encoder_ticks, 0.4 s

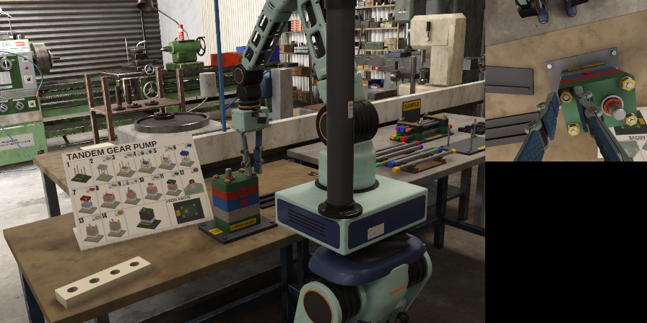R joints -1 14 0 126 0 40 -2, 404 7 193, 0 0 -100, -5 100 0, 27. Torso joints 425. Base. Camera -723 800 608, 80 -54 -27, -57 -82 -5
2034,2213,2048,3478,2044,2502,2030,27,425,0,0,2048

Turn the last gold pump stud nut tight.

2130,2213,2154,3478,2003,2503,1466,27,425,0,0,2048
